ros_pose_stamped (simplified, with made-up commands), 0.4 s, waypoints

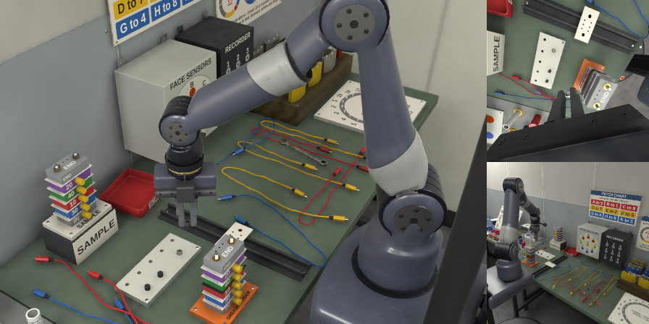R 429 169 193, 1 1 -100, -81 -59 -1, 12. Base. Camera -93 826 943, 42 -69 -59, -85 -52 1
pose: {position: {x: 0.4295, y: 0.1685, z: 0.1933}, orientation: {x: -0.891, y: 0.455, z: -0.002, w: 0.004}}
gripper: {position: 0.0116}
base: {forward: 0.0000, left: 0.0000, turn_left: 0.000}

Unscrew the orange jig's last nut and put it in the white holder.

pose: {position: {x: 0.4814, y: 0.1531, z: 0.1797}, orientation: {x: -0.633, y: 0.774, z: -0.002, w: 0.002}}
gripper: {position: 0.0000}
base: {forward: 0.0000, left: -0.0001, turn_left: 0.000}
